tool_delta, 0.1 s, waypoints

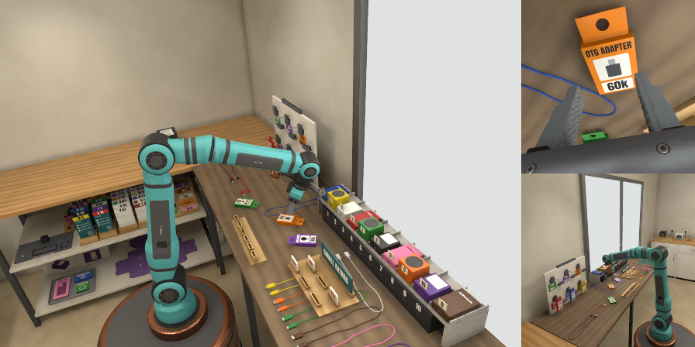R 36 891 1300, -32 94 14, -37 1 -93, 51. Camera 1759, -5 48 88, 99 11 0

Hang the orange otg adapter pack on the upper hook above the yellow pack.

R510508506499500500500
